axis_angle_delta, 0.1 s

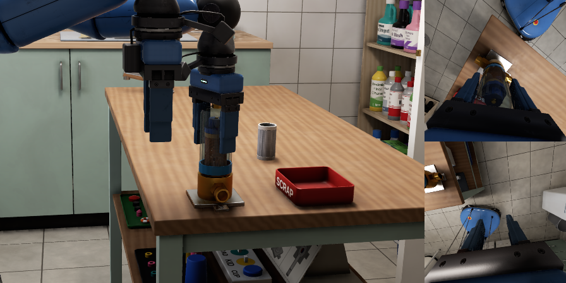R 496 -153 189, 0 0 -100, 32 -95 0, 48. L 548 112 108, 0 0 -100, -67 74 1, 66. Base. Camera 669 -1082 408, -10 96 -24, 99 11 3

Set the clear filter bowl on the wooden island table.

right position: 0.0 0.0 0.0
left position: 0.0 0.0 0.1; rotation: -0.01 0.00 -1.00 27.3
base: 0.0 0.0 0.0
